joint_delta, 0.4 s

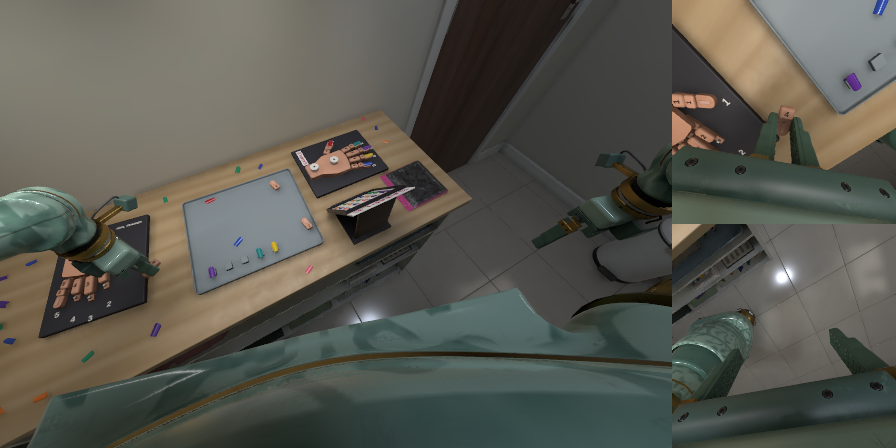R joints -46 56 57 123 115 -123 46, 236 -523 132, 0 0 -100, 0 -100 0, 110. L joints 81 75 -97 119 100 -86 -150, 375 358 75, 0 0 -100, -67 -75 0, 17. Torso joints 330. Base. Camera 133 -14 549, 48 -10 -87, -21 -98 0

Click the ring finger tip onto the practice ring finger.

R500501500500500500501500 L473632520406538559537483 B500500500
